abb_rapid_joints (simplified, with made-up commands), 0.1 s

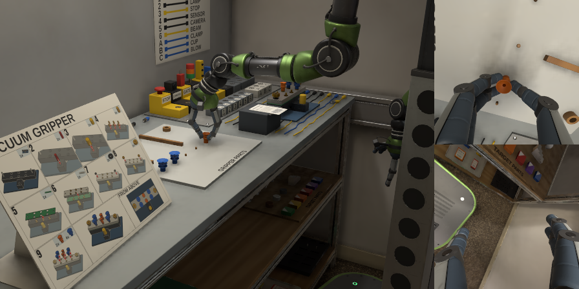R joints 14 -34 74 14 -48 16, 147 -236 720, 44 -24 -87, 64 -60 49, 126, tips 0 -75 146, 12 74 147, -12 74 147. L joints 13 -2 88 -15 -49 -156, 489 336 899, -2 -1 -100, 85 52 -2, 10, tips 0 13 145, 12 -15 147, -12 -14 147. Torso joints 823. Base. Camera -614 1408 1440, 66 -67 -35, -71 -70 1
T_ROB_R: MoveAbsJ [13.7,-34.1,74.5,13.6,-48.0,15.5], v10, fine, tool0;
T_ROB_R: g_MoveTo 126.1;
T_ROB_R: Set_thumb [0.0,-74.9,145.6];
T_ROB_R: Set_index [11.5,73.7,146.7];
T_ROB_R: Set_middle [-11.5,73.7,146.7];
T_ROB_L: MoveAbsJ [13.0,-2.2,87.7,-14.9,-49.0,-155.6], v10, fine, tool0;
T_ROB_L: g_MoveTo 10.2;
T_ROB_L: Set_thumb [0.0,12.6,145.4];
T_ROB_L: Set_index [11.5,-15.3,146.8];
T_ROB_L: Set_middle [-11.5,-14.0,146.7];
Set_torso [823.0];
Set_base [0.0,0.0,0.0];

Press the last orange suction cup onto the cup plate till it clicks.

T_ROB_R: MoveAbsJ [13.9,-34.1,74.4,13.6,-48.1,15.4], v10, fine, tool0;
T_ROB_R: Set_thumb [0.0,-74.8,145.6];
T_ROB_R: Set_index [11.5,73.6,146.8];
T_ROB_R: Set_middle [-11.5,73.6,146.8];
T_ROB_L: MoveAbsJ [13.1,-2.8,91.4,-14.2,-52.1,-156.7], v150, fine, tool0;
T_ROB_L: g_MoveTo 0.0;
T_ROB_L: Set_thumb [0.0,5.2,143.0];
T_ROB_L: Set_index [11.5,-8.4,144.1];
T_ROB_L: Set_middle [-11.5,-9.6,145.4];
Set_base [-0.1,0.0,0.0];
